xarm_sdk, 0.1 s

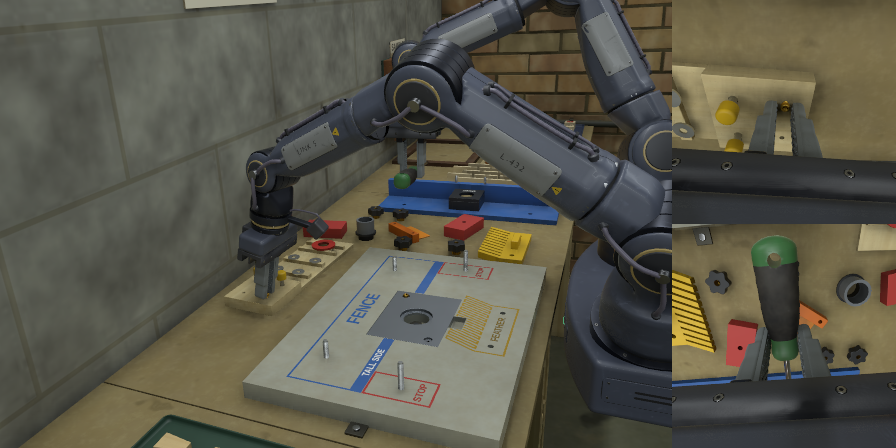R 504 -193 159, 0 0 -100, 100 1 0, 25. L 664 157 37, 20 -1 -98, 7 100 0, 13. Base. Camera 140 957 503, 40 -85 -35, -91 -41 -6
right.set_servo_cartesian([504.1, -193.1, 158.9, -179.8, -0.2, 90.3])
right.set_gripper_position(197)
left.set_servo_cartesian([663.8, 157.2, 36.8, 180.0, 11.6, 175.9])
left.set_gripper_position(103)
base.move(0.0, 0.0, 0.0)

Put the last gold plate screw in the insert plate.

right.set_servo_cartesian([503.9, -193.1, 159.2, -179.8, -0.1, 90.3])
right.set_gripper_position(0)
left.set_servo_cartesian([663.5, 157.6, 36.9, 180.0, 11.7, 175.9])
left.set_gripper_position(0)
base.move(0.0, 0.2, 0.0)
